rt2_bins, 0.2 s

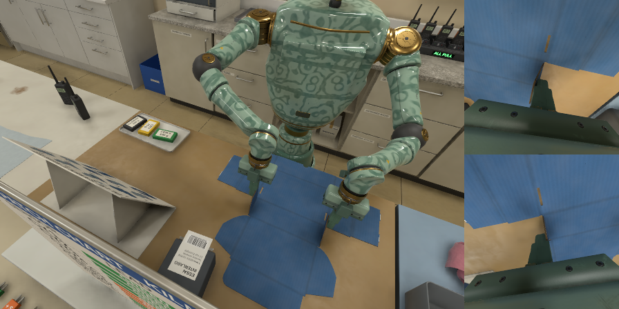R 553 -109 61, 21 0 -98, 14 99 3, 0. L 590 146 61, 21 -8 -97, 15 99 -5, 0. Base. Camera 1026 -59 717, -67 -18 -72, -30 95 4

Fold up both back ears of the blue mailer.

0 131 149 117 142 131 128 255 125 107 117 118 134 128 255 128 128 128
